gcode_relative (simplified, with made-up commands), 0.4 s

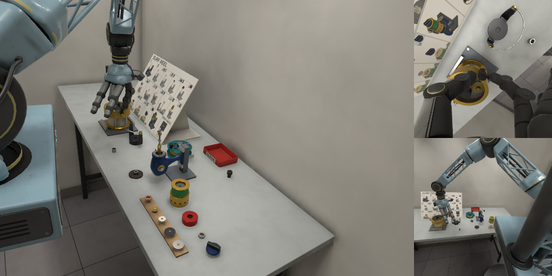R 409 638 126, 0 0 -100, -74 -67 0, 25, tips 0 -25 175, 30 124 157, 0 23 178, -30 124 157. Camera 199 -487 603, 43 77 -47, 90 -43 11

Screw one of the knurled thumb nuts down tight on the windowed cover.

G91 G1 X0.4 Y0.2 Z-0.2 A-0.1 B0.0 C-1.0 S18.9
M100 (thumb) 0.0 3.5 0.0
M100 (middle) 0.0 -4.4 0.0
